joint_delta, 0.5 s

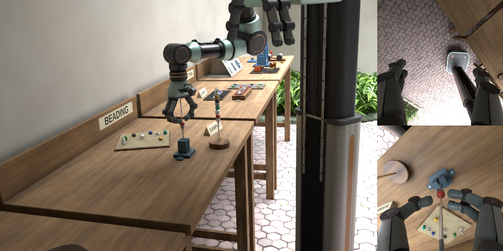R joints -27 15 121 14 -93 -7, 269 -286 120, 0 0 -100, 97 25 0, 25, tips 0 -21 129, 12 20 131, -12 20 130. L joints -18 137 122 123 -51 117, 411 362 448, 0 0 -100, 0 -100 0, 126, tips 0 75 145, 12 -74 147, -12 -74 147. Torso joints 926. Base. Camera 819 946 501, -41 -87 -28, -90 44 -7

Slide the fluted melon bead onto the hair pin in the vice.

R507771449735594600499t500499500i500500500m500500500 L500499500499499500500
